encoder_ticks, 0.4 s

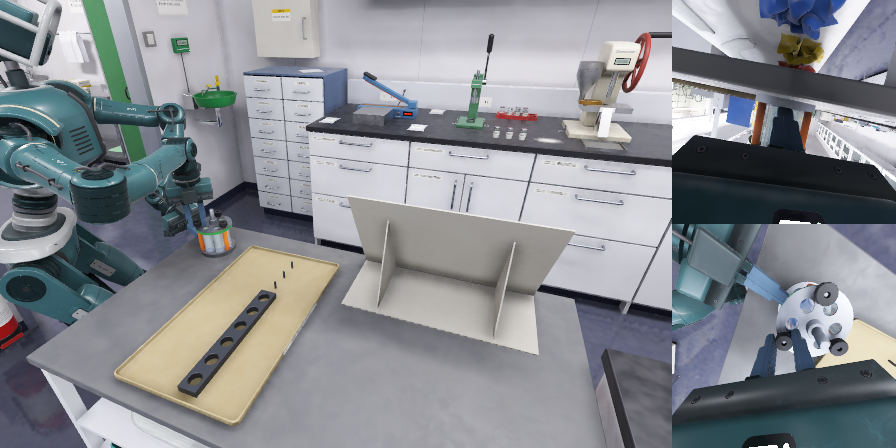R joints 78 59 -86 124 -98 88 161, 366 -217 99, 0 0 -100, 100 -9 0, 22. L joints 82 -3 -133 103 -18 -54 -59, 376 -175 25, 53 -75 -39, 82 57 1, 0. Torso joints 377. Base. Camera 388 -1202 592, 33 81 -49, 92 -38 -2
2938,2714,1071,3461,930,3055,3875,22,2982,2010,538,3218,1838,1431,1379,0,377,0,0,2048

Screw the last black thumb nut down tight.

2938,2716,1071,3458,931,3054,3769,37,2980,2004,531,3209,1856,1446,1377,0,377,0,0,2048
